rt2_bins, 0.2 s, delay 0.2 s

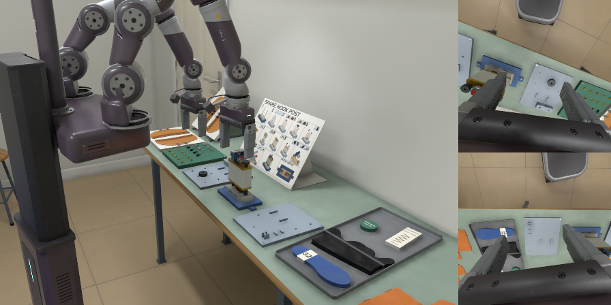R 307 -344 320, 0 0 -100, 0 100 0, 94. L 412 20 261, 0 0 -100, 0 100 0, 94. Base. Camera -422 -1197 742, 59 72 -36, 77 -63 1

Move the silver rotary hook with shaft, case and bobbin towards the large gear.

0 127 127 128 128 128 128 0 127 127 128 128 128 128 0 154 122 114
